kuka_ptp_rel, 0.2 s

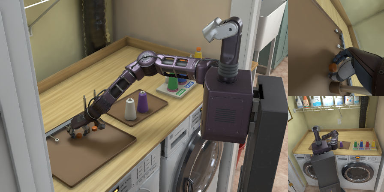R joints 88 22 -119 75 45 -43 57, 645 -94 18, 16 -27 -95, 93 37 5, 34, tips 12 16 104, 20 63 106, 5 63 106, -9 34 55, -18 32 50. Torso joints 827. Base. Camera 107 1213 1054, 16 -84 -52, -98 -19 0

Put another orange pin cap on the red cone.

PTP_REL {A1 -0.25, A2 -0.08, A3 0.02, A4 -0.21, A5 -0.16, A6 0.10, A7 0.06}
GRIP(34.5)
SET_index({index_x -1.0, index_y -0.2, index_z -1.1})
